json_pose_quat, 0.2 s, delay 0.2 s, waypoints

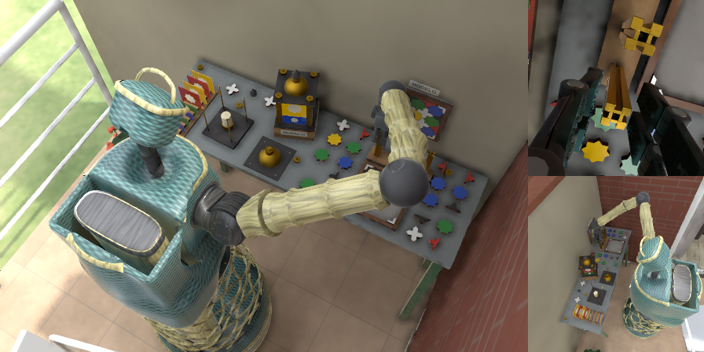R 647 -462 142, 0 0 -100, -100 0 0, 36. Base. Camera -401 -694 1678, 40 29 -87, 49 -87 -6
{"arm": {"position": [0.647, -0.462, 0.142], "rotation": [0.000, -0.708, 0.706, 0.002], "gripper": 0.036}, "base": [0.000, 0.000, 0.000]}

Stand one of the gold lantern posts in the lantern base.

{"arm": {"position": [0.647, -0.462, 0.143], "rotation": [0.001, -0.708, 0.706, 0.001], "gripper": 0.009}}
